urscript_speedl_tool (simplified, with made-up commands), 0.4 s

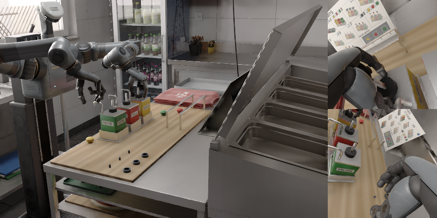R -296 404 1393, 1 100 0, 88 -1 48, 36, tips 17 21 124, 26 73 125, 6 73 125, -13 40 66. L -133 493 1777, 0 100 2, -98 -1 17, 27, tips 16 -16 123, 26 -76 125, 6 -44 75, -13 -41 67. Base. Camera 649, -1 31 95, 100 2 0

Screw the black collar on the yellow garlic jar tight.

right: speedl(in_tool([0.000, 0.000, 0.000, 0.00, 0.00, 0.00]), a=5)
right: rq_move(158)
right: set_thumb([0.000, 0.000, 0.000])
right: set_index([0.000, 0.000, 0.000])
right: set_middle([0.000, 0.000, 0.000])
right: set_ring([0.000, 0.000, 0.000])
left: speedl(in_tool([0.000, 0.002, -0.002, 0.00, 0.00, 0.02]), a=5)
left: rq_move(211)
left: set_thumb([-0.001, -0.011, 0.000])
left: set_index([-0.001, 0.017, 0.000])
left: set_middle([0.000, 0.000, 0.000])
left: set_ring([0.000, 0.000, 0.000])
set_base([0.000, 0.000, 0.000])
